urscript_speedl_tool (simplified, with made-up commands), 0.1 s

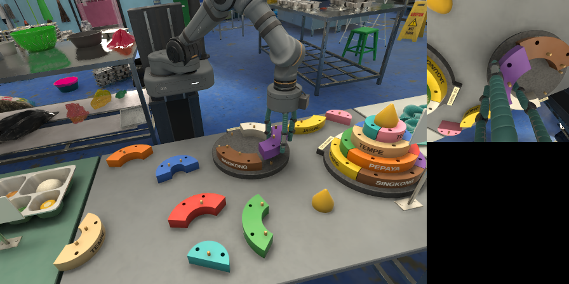R 179 494 672, 0 100 1, -89 0 -45, 67. Base. Camera 582, -6 57 82, 99 10 0

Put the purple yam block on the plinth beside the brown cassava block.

speedl(in_tool([0.015, 0.013, 0.059, 0.00, 0.00, 0.00]), a=5)
rq_move(140)
set_base([0.000, 0.000, 0.00])
